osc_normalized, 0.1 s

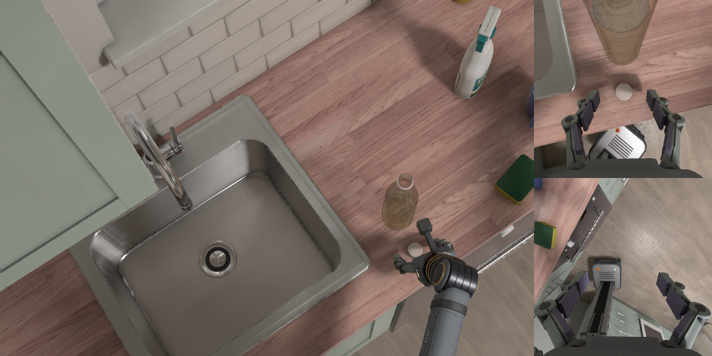R 642 -217 1205, 0 0 -100, 0 -100 0, 106. L 433 276 949, 38 32 -87, 64 -77 0, 78. Camera -28 311 2549, 31 19 -93, 32 -94 -8

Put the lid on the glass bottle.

[0.000, 0.000, 0.000, 0.000, 0.000, 0.000, -1.00, 0.013, 0.014, -0.022, 0.000, 0.002, -0.004, 0.09]
